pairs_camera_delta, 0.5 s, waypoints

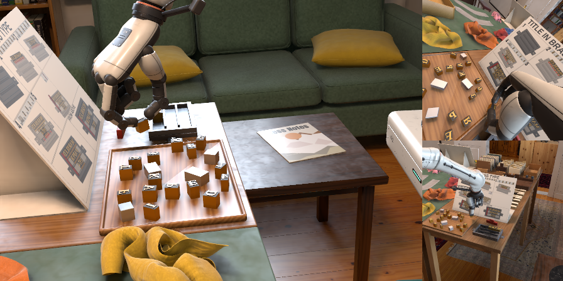R -133 -33 1103, 18 87 45, -80 40 -45, 6, tips 25 47 155, 25 85 156, 9 64 89, -14 60 80, -31 60 73. Camera 474, -5 -91 -40

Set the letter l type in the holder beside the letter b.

position x=+13 y=-34 z=+94 rotation rx=+2.6 ry=+22.1 rz=+7.4 grip=-6 thumb thumb_x=+1 thumb_y=+7 thumb_z=-3 index index_x=+1 index_y=-7 index_z=-3 middle middle_x=+0 middle_y=+0 middle_z=+0 ring ring_x=+0 ring_y=+0 ring_z=+0 little little_x=+1 little_y=+0 little_z=+0
